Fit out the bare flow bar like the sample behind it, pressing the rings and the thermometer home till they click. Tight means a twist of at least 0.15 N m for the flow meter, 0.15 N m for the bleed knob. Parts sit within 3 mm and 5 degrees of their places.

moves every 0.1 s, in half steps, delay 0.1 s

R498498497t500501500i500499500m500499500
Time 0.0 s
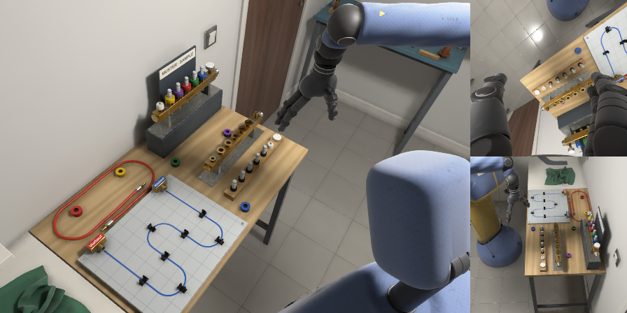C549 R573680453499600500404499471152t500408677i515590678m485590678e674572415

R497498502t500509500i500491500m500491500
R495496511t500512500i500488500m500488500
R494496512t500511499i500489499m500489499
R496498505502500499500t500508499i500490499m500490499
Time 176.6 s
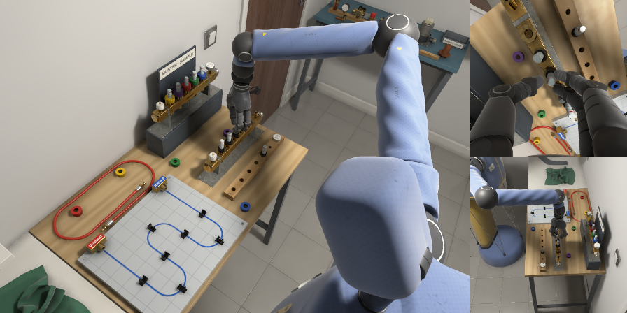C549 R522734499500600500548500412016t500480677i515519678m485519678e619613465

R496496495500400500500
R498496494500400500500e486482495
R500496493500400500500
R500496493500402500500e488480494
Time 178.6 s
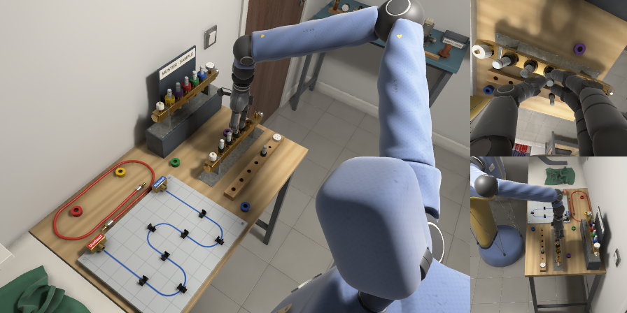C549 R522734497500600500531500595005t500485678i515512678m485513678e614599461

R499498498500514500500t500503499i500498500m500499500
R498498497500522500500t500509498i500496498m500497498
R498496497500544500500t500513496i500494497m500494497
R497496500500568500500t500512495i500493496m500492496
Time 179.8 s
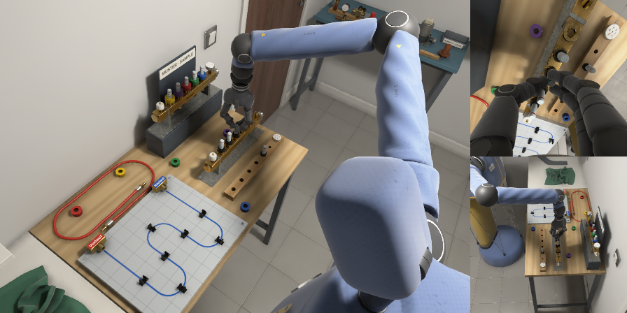C549 R521735499500600500596500471000t500488676i515507677m485512678e618610465

R503496500502600499500
R502496499502600499500e507524507
R502496499500598500500
R502496499500596500500e505522506
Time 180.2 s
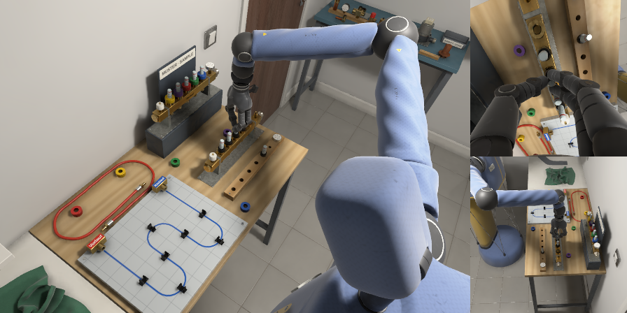C549 R522735499500600500550500413000t500488676i515507677m485512678e620615466

R503496498503594500500
R502496496502594499500e504520505
R502496496500596500500
R501496494500596500500e504520505
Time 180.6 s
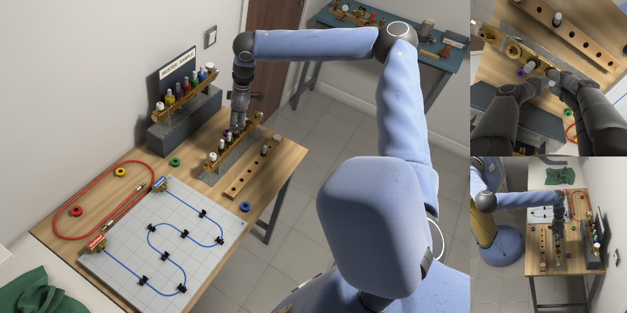C549 R523735500500600500481500402000t500489676i515507677m485512678e622619467

R501496494500594500500
R501496494502594499500e504520505
R500496493502594499500
R498496494500594500500e502516503
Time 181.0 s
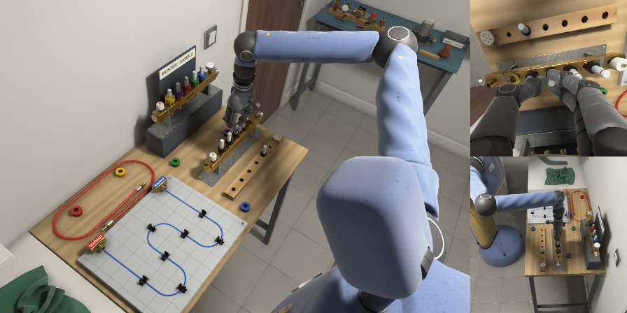C549 R524735499500600500421500439000t500489676i515507677m485511678e624623467

R498496494501594502500
R498496494503596500500e502516503
R498496494500594500500
R496496495500594500500e498516504
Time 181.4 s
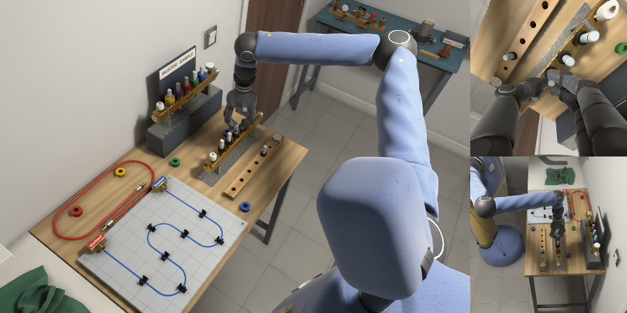C549 R524735498500600500400500506000t500488676i515506677m485511678e625626468

R496496495500594500500
R495496494500594500500e500512503
R495496496501596502500e500512503
R495496496502596499500
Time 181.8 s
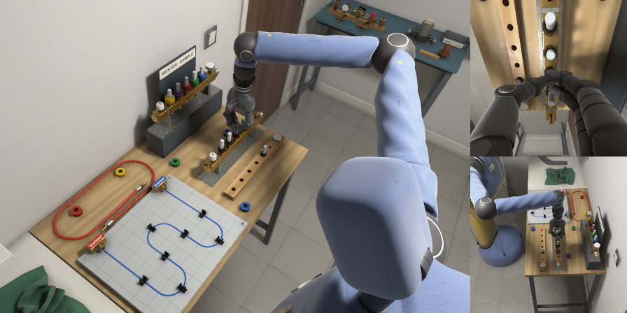C549 R524735497500600500428500570000t500488676i515506677m485511678e625628469

R495496496502594499500
R495498496501592502500e500514503
R498496497501566502500
R499496498500528500500
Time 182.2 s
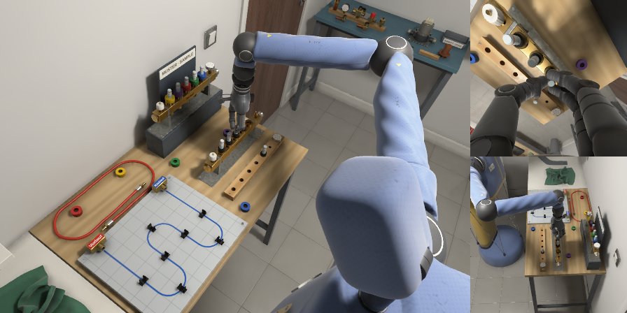C549 R523735497500600500489500599000t500488676i515506676m485511677e625631469

Rt500512494m500492496
Ri500495498m500492497
Rt500513494i500494497m500491496
Rt500510495i500497498m500493497
R499496496500496500500t500502498i500504500m500500499e496488498
R499496496500488500500t500494500i500511501m500506500
